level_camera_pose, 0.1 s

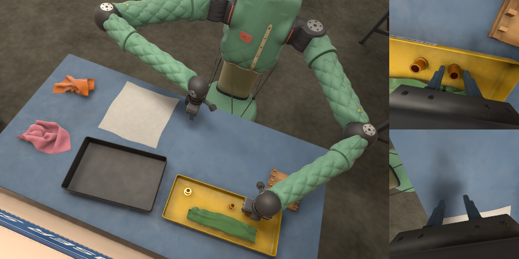R 89 997 584, 0 100 0, -34 0 -94, 44. L 338 1062 148, 0 100 0, 94 0 -34, 44. Base. Camera 1089, 8 89 45, 100 -9 0
R522749396500600500466500406044 L585765287500600500594500466044 B500500500

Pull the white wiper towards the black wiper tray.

L585758287500600500594500466044
